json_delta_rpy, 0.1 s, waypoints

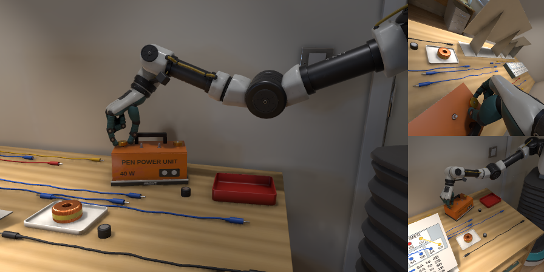R 634 -465 928, -1 0 -100, 95 32 0, 13, tips 15 28 124, 15 68 126, 7 45 63, -10 42 56, -22 42 51. Base. Camera 539 359 1138, -15 -96 -23, -99 15 3

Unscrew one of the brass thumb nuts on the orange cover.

{"arm": {"position": {"x": 0.2, "y": 1.1, "z": 0.1}, "rotation": {"roll": -0.2, "pitch": 0.0, "yaw": -30.8}, "grip": 0.17, "thumb": {"thumb_x": 0.2, "thumb_y": -1.8, "thumb_z": 0.0}, "index": {"index_x": 0.0, "index_y": 0.1, "index_z": -0.2}, "middle": {"middle_x": 0.0, "middle_y": -0.2, "middle_z": -0.2}, "ring": {"ring_x": -0.5, "ring_y": -0.5, "ring_z": 0.5}, "little": {"little_x": 0.6, "little_y": -0.8, "little_z": 0.6}}, "base": {"forward": -0.1, "left": 0.1, "turn_left": 0.0}}
